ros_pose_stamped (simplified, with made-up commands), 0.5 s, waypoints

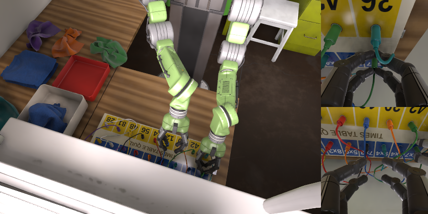R 645 77 164, 47 5 -88, -10 99 0, 26, tips 18 -21 146, 18 21 147, -18 21 146, -18 -21 146. L 660 226 72, 53 0 -85, 1 100 0, 0, tips 18 6 147, 18 -7 147, -18 -8 147, -18 8 147. Base. Camera 911 99 942, -46 -13 -88, -30 95 2
right_pose: {position: {x: 0.6449, y: 0.0771, z: 0.1639}, orientation: {x: -0.049, y: 0.969, z: 0.012, w: 0.241}}
right_gripper: {position: 0.0257}
right_thumb: {thumb_x: 0.0183, thumb_y: -0.0208, thumb_z: 0.1463}
right_index: {index_x: 0.0184, index_y: 0.0209, index_z: 0.1467}
right_middle: {middle_x: -0.0184, middle_y: 0.0206, middle_z: 0.1463}
right_ring: {ring_x: -0.0184, ring_y: -0.0213, ring_z: 0.1463}
left_pose: {position: {x: 0.6599, y: 0.2262, z: 0.0723}, orientation: {x: 0.003, y: 0.962, z: -0.001, w: 0.273}}
left_gripper: {position: 0.0000}
left_thumb: {thumb_x: 0.0183, thumb_y: 0.0058, thumb_z: 0.1467}
left_index: {index_x: 0.0184, index_y: -0.0066, index_z: 0.1466}
left_middle: {middle_x: -0.0184, middle_y: -0.0079, middle_z: 0.1470}
left_ring: {ring_x: -0.0184, ring_y: 0.0082, ring_z: 0.1469}
base: {forward: 0.0000, left: 0.0000, turn_left: 0.000}

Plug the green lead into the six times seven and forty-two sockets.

right_pose: {position: {x: 0.6066, y: 0.0236, z: 0.1638}, orientation: {x: -0.044, y: 0.970, z: 0.010, w: 0.241}}
right_gripper: {position: 0.0263}
right_thumb: {thumb_x: 0.0183, thumb_y: -0.0209, thumb_z: 0.1467}
right_index: {index_x: 0.0184, index_y: 0.0206, index_z: 0.1465}
right_middle: {middle_x: -0.0184, middle_y: 0.0211, middle_z: 0.1467}
left_pose: {position: {x: 0.6592, y: 0.2267, z: 0.0755}, orientation: {x: 0.003, y: 0.962, z: -0.001, w: 0.274}}
left_gripper: {position: 0.0241}
left_thumb: {thumb_x: 0.0183, thumb_y: 0.0209, thumb_z: 0.1464}
left_index: {index_x: 0.0184, index_y: -0.0206, index_z: 0.1464}
left_middle: {middle_x: -0.0184, middle_y: -0.0207, middle_z: 0.1466}
left_ring: {ring_x: -0.0184, ring_y: 0.0207, ring_z: 0.1465}
base: {forward: -0.0002, left: 0.0000, turn_left: 0.000}
